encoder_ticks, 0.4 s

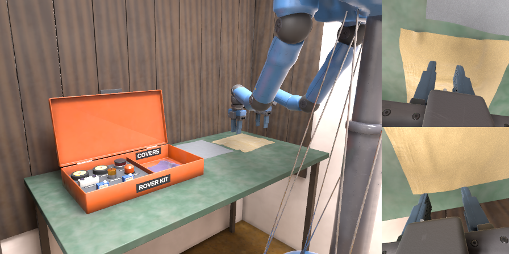R joints 7 22 83 0 -104 -98, 563 -278 98, 1 0 -100, 100 0 1, 50. L joints -29 33 64 0 -97 119, 561 -52 97, 1 0 -100, 100 0 1, 30. Torso joints 735. Base. Camera -491 1079 492, 77 -59 -24, -61 -79 1
2132,2298,2989,2050,861,938,50,1717,2428,2773,2045,945,3403,30,735,0,0,2048

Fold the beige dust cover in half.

2132,2308,2955,2051,884,935,50,1720,2435,2745,2044,968,3406,50,735,0,0,2048
